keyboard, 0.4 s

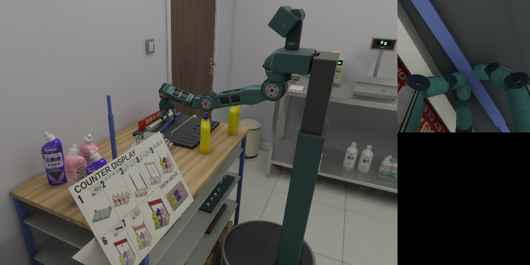R -171 680 1685, 5 99 13, 18 12 -98, 8, tips 0 -7 148, 20 12 153, -6 4 149. Base. Camera 718, 1 41 91, 100 -2 0

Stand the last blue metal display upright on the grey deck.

> d1 r10 x2
